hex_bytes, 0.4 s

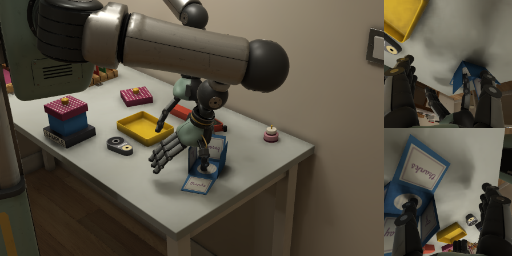R -46 765 1194, -36 93 10, -88 -31 -35, 126, tips 0 -73 146, 23 74 147, 0 74 147, -23 74 147. L -35 726 1318, -13 94 -30, 99 10 -12, 126, tips 0 77 145, 23 -74 146, 0 -74 146, -23 -74 147. Base. Camera 807, -1 48 88, 100 2 0

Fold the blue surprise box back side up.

8147E37928008008000008007F07F98008008008008008008008008006177BD95D84A64D826000800800800800800800800800800800800800800800800
